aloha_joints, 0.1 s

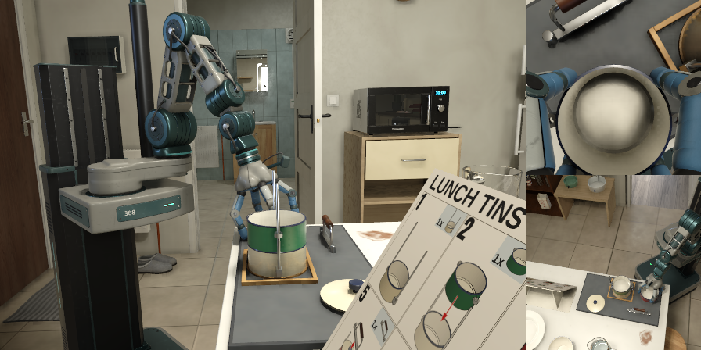R joints -79 68 12 142 -3 7 128, 418 242 49, 32 11 -94, -40 -89 -24, 120, tips 0 -69 158, 70 0 158, 0 70 158, -69 0 158. Torso joints 524. Camera 1129 -415 349, -73 66 -18, 67 74 -3
[-1.378, 1.184, 0.201, 2.478, -0.044, 0.120, 2.227, 0.75, 0.000, -0.069, 0.158, 0.070, 0.000, 0.158, 0.000, 0.070, 0.158, -0.069, 0.000, 0.158, 0.524]

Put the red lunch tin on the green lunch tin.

[-1.402, 1.215, 0.137, 2.464, -0.048, 0.194, 2.224, 0.66, 0.000, -0.054, 0.157, 0.045, 0.000, 0.157, 0.000, 0.047, 0.158, -0.047, 0.000, 0.157, 0.524]
